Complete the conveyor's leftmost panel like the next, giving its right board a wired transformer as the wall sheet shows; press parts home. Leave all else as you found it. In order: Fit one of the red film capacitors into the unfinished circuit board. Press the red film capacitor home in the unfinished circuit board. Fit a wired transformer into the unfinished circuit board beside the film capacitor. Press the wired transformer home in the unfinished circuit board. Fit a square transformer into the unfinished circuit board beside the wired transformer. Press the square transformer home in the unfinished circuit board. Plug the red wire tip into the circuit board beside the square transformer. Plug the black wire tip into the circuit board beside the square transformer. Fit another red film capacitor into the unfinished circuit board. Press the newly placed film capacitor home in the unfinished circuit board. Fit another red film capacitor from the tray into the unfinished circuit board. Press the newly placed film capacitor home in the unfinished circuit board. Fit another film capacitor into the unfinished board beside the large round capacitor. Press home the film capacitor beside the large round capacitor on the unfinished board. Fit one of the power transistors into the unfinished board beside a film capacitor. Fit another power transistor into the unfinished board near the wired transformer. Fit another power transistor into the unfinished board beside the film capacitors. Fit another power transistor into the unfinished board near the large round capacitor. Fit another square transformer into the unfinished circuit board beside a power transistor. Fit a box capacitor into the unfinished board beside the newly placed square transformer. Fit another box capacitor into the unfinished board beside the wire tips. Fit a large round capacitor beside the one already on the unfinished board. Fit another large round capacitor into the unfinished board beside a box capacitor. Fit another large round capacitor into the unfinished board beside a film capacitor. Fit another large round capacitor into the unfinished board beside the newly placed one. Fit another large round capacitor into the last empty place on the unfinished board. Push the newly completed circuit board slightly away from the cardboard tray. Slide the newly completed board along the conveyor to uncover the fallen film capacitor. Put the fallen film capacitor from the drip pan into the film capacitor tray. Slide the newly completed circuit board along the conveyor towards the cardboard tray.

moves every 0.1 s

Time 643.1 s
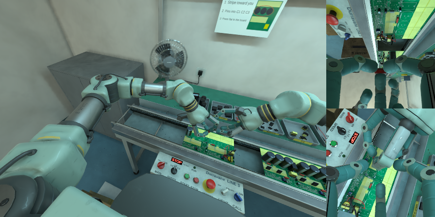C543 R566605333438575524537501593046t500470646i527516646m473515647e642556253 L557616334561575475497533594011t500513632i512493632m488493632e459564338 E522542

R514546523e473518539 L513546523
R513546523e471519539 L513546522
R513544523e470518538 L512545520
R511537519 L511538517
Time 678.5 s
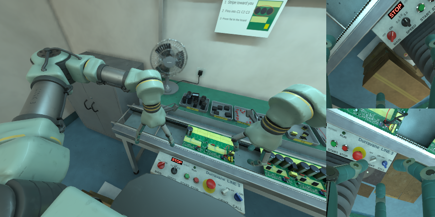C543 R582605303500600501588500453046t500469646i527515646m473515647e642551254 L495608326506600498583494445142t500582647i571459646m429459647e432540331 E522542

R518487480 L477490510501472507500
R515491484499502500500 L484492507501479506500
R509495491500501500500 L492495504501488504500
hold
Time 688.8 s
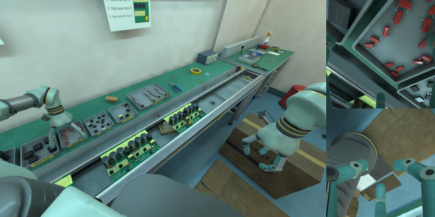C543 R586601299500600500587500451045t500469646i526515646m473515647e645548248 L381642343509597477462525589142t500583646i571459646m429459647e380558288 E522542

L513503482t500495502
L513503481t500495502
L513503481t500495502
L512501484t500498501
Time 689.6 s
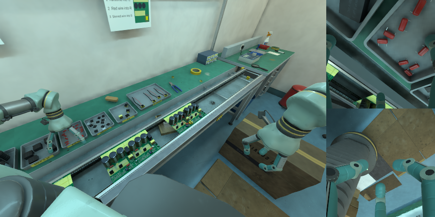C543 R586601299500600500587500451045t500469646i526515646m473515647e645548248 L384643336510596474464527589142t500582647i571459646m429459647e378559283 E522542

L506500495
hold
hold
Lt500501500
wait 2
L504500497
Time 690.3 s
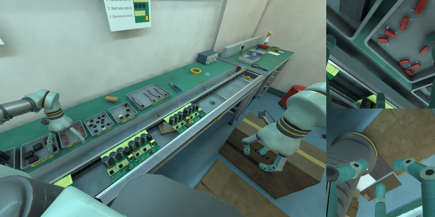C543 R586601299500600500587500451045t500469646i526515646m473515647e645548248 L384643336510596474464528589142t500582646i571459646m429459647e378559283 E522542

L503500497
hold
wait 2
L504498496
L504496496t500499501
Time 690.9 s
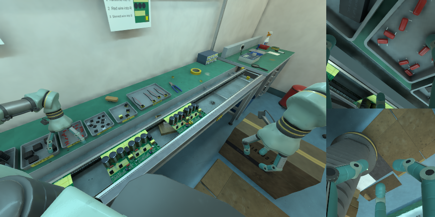C543 R586601299500600500587500451045t500469646i526515646m473515647e645548248 L384643336510596474464528589142t500582646i571459646m429459647e378559283 E522542

L505494496
L505492496t500495500i496503500m504502499
L505489496t500488500i489507500m511506500
L505486497499501499500
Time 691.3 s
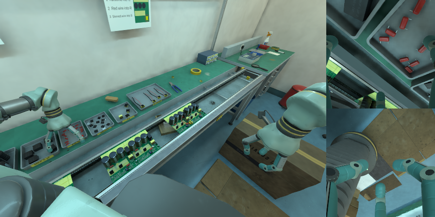C543 R586601299500600500587500451045t500469646i526515646m473515647e645548248 L384640336510596474464528589137t500577647i566462647m434462647e378559282 E522542

L504486498500503499500t500490500i490506500m509505500
L503487500501506498500t500494500i490506500m509505500
L503493501502510498500t500495500i490506500m509505500
L502498502503513497500t500495500i490506500m509505500
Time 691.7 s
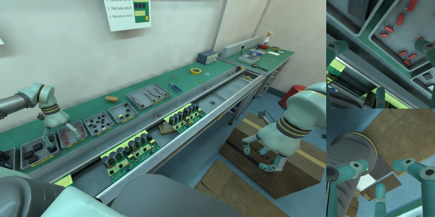C543 R586601299500600500587500451045t500469646i526515646m473515647e645548248 L383635337509597476470526592111t500566647i553469647m445468647e377558281 E522542

L502502502503514498500t500494500i490506500m509505500
L501502503503514498500t500493500i490506500m509506500
L501503503503514498500t500492499i490506499m509506499
L501503503503514497500t500491499i490506495m510506499
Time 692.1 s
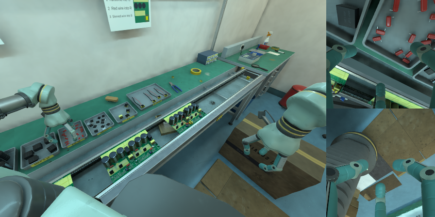C543 R586601299500600500587500451045t500469646i526515646m473515647e645548248 L382636339507598479488522597089t500558647i542476647m455475647e377558281 E522542

L501503502503513498500t500491499i489506491m510506494
L502502502503513498500t500491500i488507487m511506491
L502502502503514498500t500491500i490506490m512506487
L502503503503514498500t500488493i490505494m510506490
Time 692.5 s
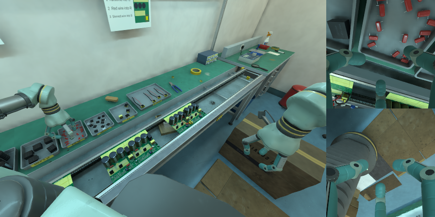C543 R586601299500600500587500451045t500469646i526515646m473515647e645548248 L381637341506598483505517598060t500547646i528484635m469482638e377558281 E522542

L501503503503514498500t500488490i491505498m509505494
L501502503503514499500t500488488i490505500m509505499
L501502502503514499500t500489492i496503500m509505500
L502502502503514499500t500491495i496503500m504502500
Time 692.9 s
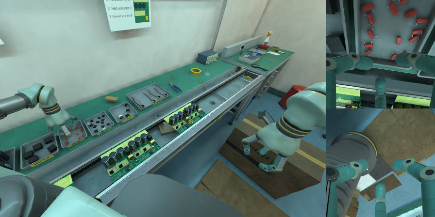C543 R586601299500600500587500451045t500469646i526515646m473515647e645548248 L380638344504599487523512597035t500532634i518489633m480488633e377558281 E522542

L502503502503513499500t500493498m504503499
L502503502502513499500t500494500
L501503502502514499500t500495500i499500500
L501503503502514499500t500493500
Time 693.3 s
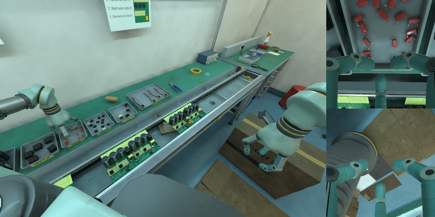C543 R586601299500600500587500451045t500469646i526515646m473515647e645548248 L379639346503600491539508592025t500524633i516491633m483491632e377558281 E522542

L502503502503514499500t500497499i497501498m503501499
L502503502503514500500t500497500i499500500m501500501
L502502502502514500500t500499499i498501499m502501499
L502502502502514500500t500497498i496503497m505503497
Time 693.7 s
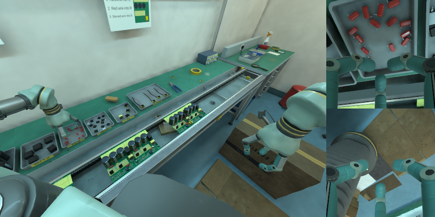C543 R586601299500600500587500451045t500469646i526515646m473515647e645548248 L378640348501600495555504583020t500520632i515491632m485491632e377558281 E522542

L502503502502514500500t500499500i501500500m499500500
L502503501502514500500i502499501m498499501
L502503501501512500500
L503502500501509500500
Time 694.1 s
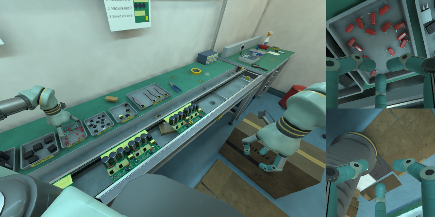C543 R586601299500600500587500451045t500469646i526515646m473515647e645548248 L377641350500600498569501573020t500519632i515491632m485491632e377558281 E522542

hold
hold
hold
L506499501500502499500t500508500i507496500m493495500
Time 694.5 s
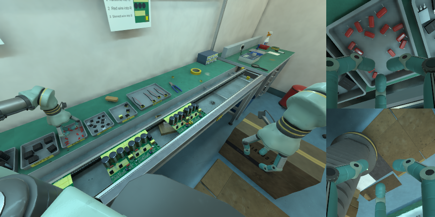C543 R586601299500600500587500451045t500469646i526515646m473515647e645548248 L376641350500600500571501570021t500519632i516491632m484491632e377558281 E522542

L508498505502505499500t500515502i515491504m485491504
L510497508503506499500t500517508i521488514m479488514
L511498507503506499500t500527514i524486514m478488513
L511498507503506499500t500528511i525486509m475486509
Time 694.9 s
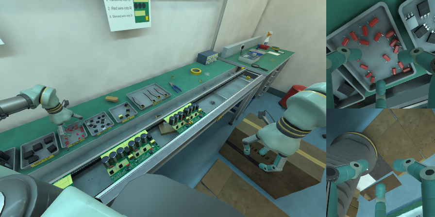C543 R586601299500600500587500451045t500469646i526515646m473515647e645548248 L378640354500600505576497565072t500543643i539477646m461478645e378558282 E522542

L510498507503506499500t500531506i524486503m476486503
L510497508503506499500t500528501i524486500m475485501
L510497508503506499500t500525500i521488500m478487500
L511497507503506499500t500514499
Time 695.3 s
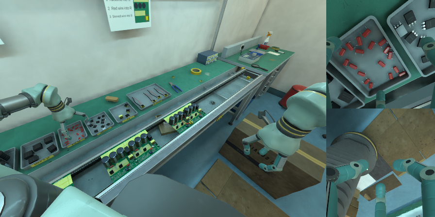C543 R586601299500600500587500451045t500469646i526515646m473515647e645548248 L380639359501600510581493559140t500578647i568461647m432461647e378558283 E522542

L510498507503506500500t500507499
L510498507503506500500t500502500
L510498507503506500500
L510498507503506500500
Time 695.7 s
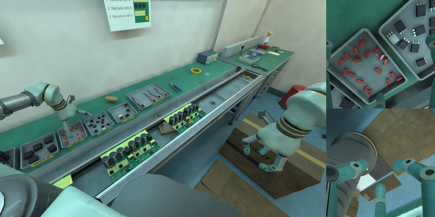C543 R586601299500600500587500451045t500469646i526515646m473515647e645548248 L382638363502599515585491552142t500582647i571459647m428459647e379558284 E522542

L510498507504506500500
L510498507504506500500
L510498507503506500500
L510498507503506500500
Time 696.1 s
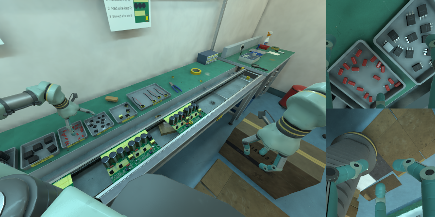C543 R586601299500600500587500451045t500469646i526515646m473515647e645548248 L384637367502598521588488545142t500582647i571459647m428459647e379557285 E522542

L510498507503506500500
L510498507503506500500
L511499506503506500500
L509501504502505500500
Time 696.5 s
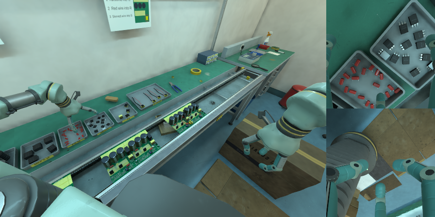C543 R586601299500600500587500451045t500469646i526515646m473515647e645548248 L386636371504597526592487538142t500582647i571459647m428459647e380557286 E522542

L507503501501503500500
L505504499500502500500
L505505497
L504505496
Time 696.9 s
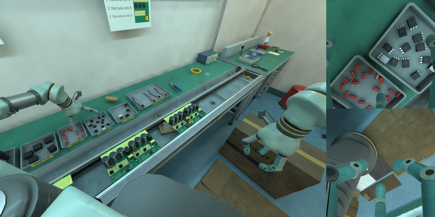C543 R586601299500600500587500451045t500469646i526515646m473515647e645548248 L387637372504596527592486536142t500582647i571459647m428459647e380557287 E522542

L504505496499500500500
L504505496
L505505496
L505505496
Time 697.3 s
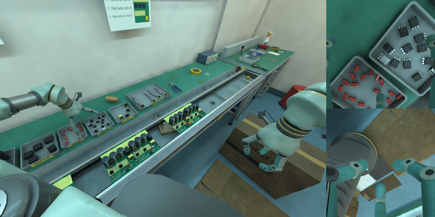C543 R586601299500600500587500451045t500469646i526515646m473515647e645548248 L386639373504596527592486536142t500582647i571459647m428459647e380558287 E522542

L504504496499501501500
L504504496
L504505496
L504505496
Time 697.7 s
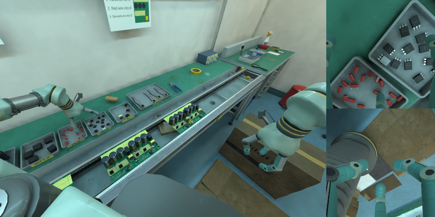C543 R586601299500600500587500451045t500469646i526515646m473515647e645548248 L386640373503596528592487536142t500582647i571459647m428459647e380558288 E522542

L504505496
hold
L503503496
L503502496
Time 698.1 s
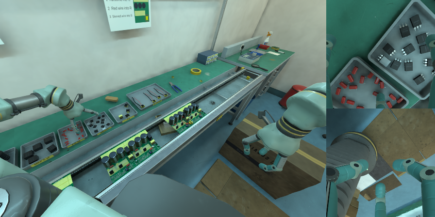C543 R586601299500600500587500451045t500469646i526515646m473515647e645548248 L386641373504596527592486536142t500582647i571459647m428459647e381558288 E522542

L503502496
L503502496
L503502496
L503502496
L503502495
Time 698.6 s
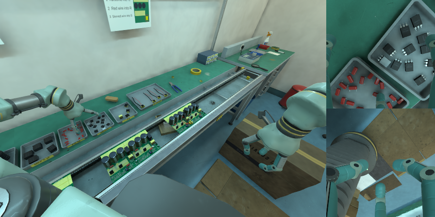C543 R586601299500600500587500451045t500469646i526515646m473515647e645548248 L386642373504596527592486536142t500582647i571459647m428458647e381558289 E522542

L503503495m501501500
hold
L503503496
hold
L502504496500501502500
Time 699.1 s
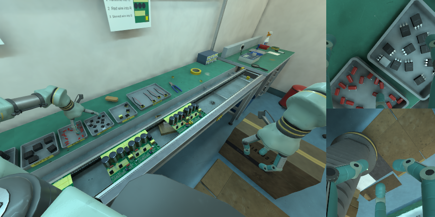C543 R586601299500600500587500451045t500469646i526515646m473515647e645548248 L386642373504596527592487536142t500582647i571459647m429458646e381558289 E522542

L502504496
hold
hold
L500504496m500502501
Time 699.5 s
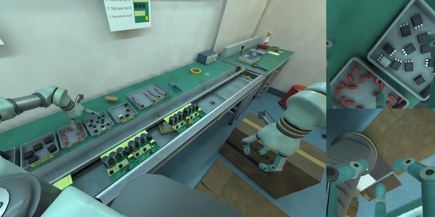C543 R586601299500600500587500451045t500469646i526515646m473515647e645548248 L386642373503596526592488536142t500582647i571459647m429458646e381558289 E522542

L499504495
L498504495
L497504494
L495504494m501500500
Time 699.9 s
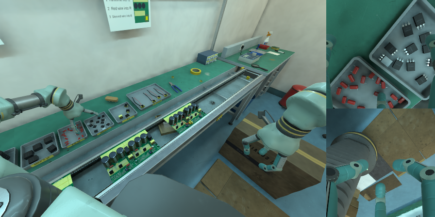C543 R586601299500600500587500451045t500469646i526515646m473515647e645548248 L385642373503597526592487536142t500582647i571459647m428461647e381558289 E522542

L493504493
L492503494
L492503494501502502500m503500501
Lm504500502
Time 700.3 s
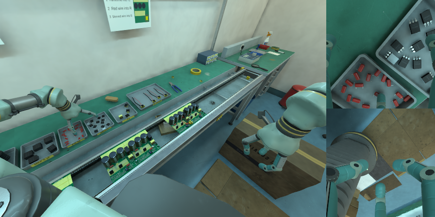C543 R586601299500600500587500451045t500469646i526515646m473515647e645548248 L382642372503597526592487536142t500582647i571459647m427459646e380558288 E522542

hold
Lm505500502
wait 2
L502502496501501501500
L502501496m505501502
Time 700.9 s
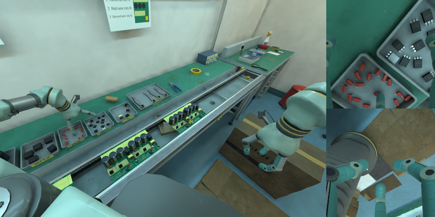C543 R586601299500600500587500451045t500469646i526515646m473515647e645548248 L382642371503597526592487537142t500582647i571459647m428458646e380558288 E522542

L502499497
L502498497501502501500
L503497497m504502501
L503497496m501501500
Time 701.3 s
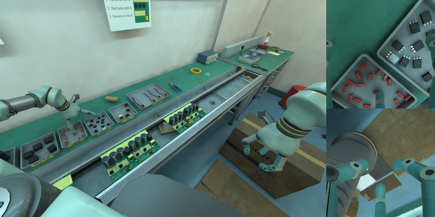C543 R586601299500600500587500451045t500469646i526515646m473515647e645548248 L382641372504596527592486536142t500582647i571459647m433460648e380558287 E522542

L503497496m498500499
L503497495t500496500i496502500m500501499
L504494496t500488500i490506500m507505499
L504492496499500500500
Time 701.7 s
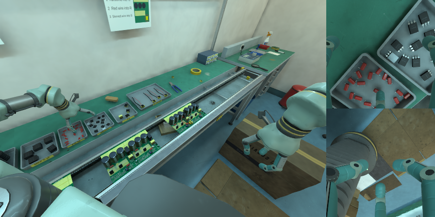C543 R586601299500600500587500451045t500469646i526515646m473515647e645548248 L382639372503596528592486536132t500575647i564463648m436463648e380558286 E522542

L504489495t500490499i491505499m508505499
L504489494t500493499i492505499m508505499
L504491492497498500500t500494500i491505500m509506500
L503495490495496499500t500494500i490505500m510506500
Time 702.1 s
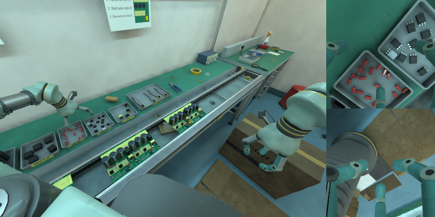C543 R586601299500600500587500451045t500469646i526515646m473515647e645548248 L382635371503596527592487538110t500565647i554469647m446469647e379557285 E522542

L503499488494494498500t500494500i490506500m510506500
L503502487494494498500t500493500i490506500m510506500
L502504486494493499500t500492500i490506500m510506500
L502504486494494499500t500492500i490506497m510506497
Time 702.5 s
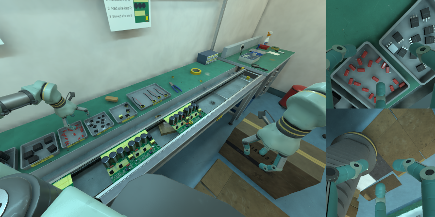C543 R586601299500600500587500451045t500469646i526515646m473515647e645548248 L381635368503598522588487545090t500558647i544475647m456475647e379557284 E522542

L502504486495493499500t500492500i490506494m510506493
L502504487495494499500t500492500i490506490m510506489
L502504486494493499500t500492500i489506488m511506488
L502504487494494499500t500488494i490506491m510506492
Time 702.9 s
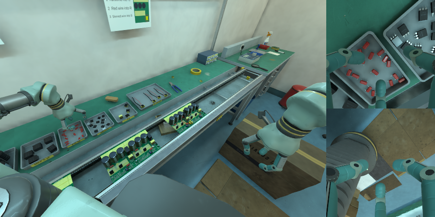C543 R586601299500600500587500451045t500469646i526515646m473515647e645548248 L380637363502599516583489555059t500547646i529484635m471484635e378557283 E522542

L502504487494493499500t500488491i490505495m510505496
L502504487495493499500t500488489i491505499m509505499
L502503486495493499500t500488491m505503500
L502503486495494499500t500490494m505503500
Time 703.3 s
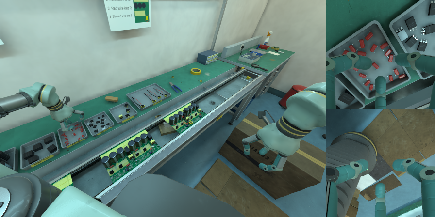C543 R586601299500600500587500451045t500469646i526515646m473515647e645548248 L379638359502599511578492563035t500531634i520489633m480489633e378557283 E522542

L502504487494494500500t500492497i496502500m504502500
L502504487494494500500t500495499
L502504487494493500500t500496500
L502503486495493500500t500494500
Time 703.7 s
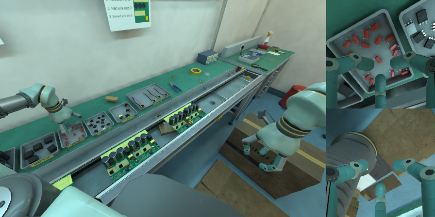C543 R586601299500600500587500451045t500469646i526515646m473515647e645548248 L377639355500600505572496570025t500524633i517490633m484490633e378557282 E522542

L503503486495493500500t500497499i498502498m502501498
L503503487495494500500t500496498i495503497m505503497
L503503489495495499500t500500499i499501500m501501500
L503503491496496499500t500498499i497502499m503502499
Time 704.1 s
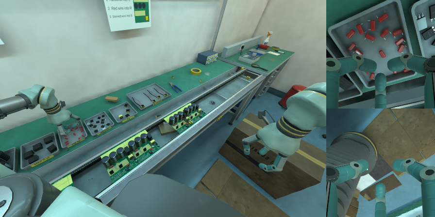C543 R586601299500600500587500451045t500469646i526515646m473515647e645548248 L377640352500600501566499575018t500520631i514492631m487492631e378557282 E522542

Lt500498502i502498502m497499502
Lt500498501
hold
hold
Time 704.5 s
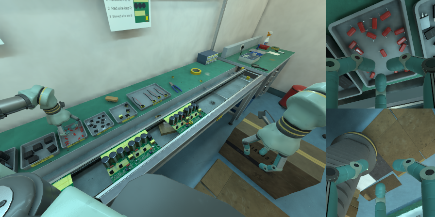C543 R586601299500600500587500451045t500469646i526515646m473515647e645548248 L376640351500600500565500576020t500518632i515491633m484491633e378557282 E522542

L506511496499503500500i501500500
L507520496499506500500
L507525497498507500500
L506522498499505500500
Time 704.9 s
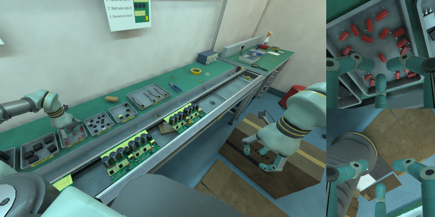C543 R586601299500600500587500451045t500469646i526515646m473515647e645548248 L377647351500600499570501572020t500518632i516491633m484491633e378558284 E522542

L505518497499503500500
L505513496
L505509495
L505506495
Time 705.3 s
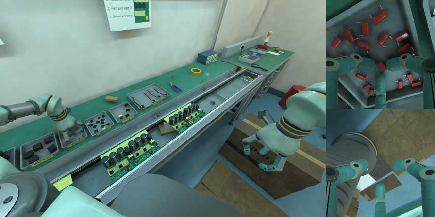C543 R586601299500600500587500451045t500469646i526515646m473515647e645548248 L377651351499600500571500571021t500518632i516491633m484491633e379558286 E522542

hold
L504501496
hold
hold
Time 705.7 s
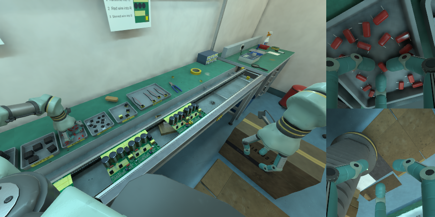C543 R586601299500600500587500451045t500469646i526515646m473515647e645548248 L377652352499600500571500571020t500518632i516491633m484491633e379558286 E522542

Lt500501501m500499500
hold
hold
Lt500496500i496502500m504502500
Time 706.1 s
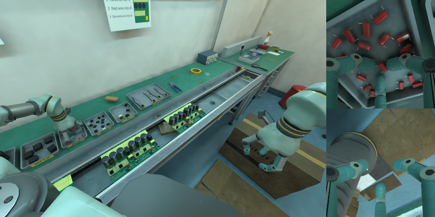C543 R586601299500600500587500451045t500469646i526515646m473515647e645548248 L377652352500600500571500571021t500518633i516491633m484491633e379558286 E522542

L506501496t500495500i496503500
Lt500495500i495503500m504503500
Lt500496500i495503500m504503500
Lt500500499i498501498m502501498
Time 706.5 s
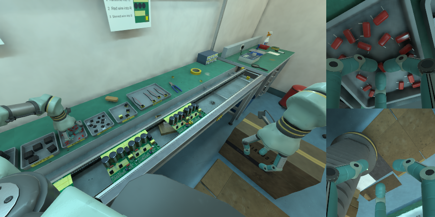C543 R586601299500600500587500451045t500469646i526515646m473515647e645548248 L377652352499600500571500571013t500514633i512493633m487493633e379558286 E522542

Lt500498498i496502496m505503496
Li496503496
Lm503502498
hold
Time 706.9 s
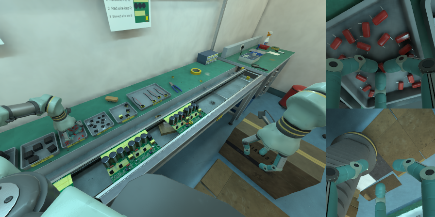C543 R586601299500600500587500451045t500469646i526515646m473515647e645548248 L377652352499600500571500571011t500514632i512493632m488493632e380559286 E522542

hold
R500498502501504502500 L505496496
R497495504502509505500 L505492496
R495493505502512506500 L505484496
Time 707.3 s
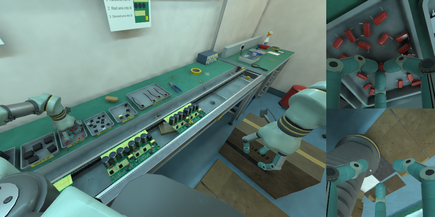C543 R585599300497600502583503445045t500469646i526515646m473515647e646549248 L377650352499600500571500571011t500514632i512493632m488493632e379558286 E522542

R495493504501512507500 L506479496
R495493504501512507500 L507475496
R496493504501512507500 L511474495
R495493505501512507500 L524472493
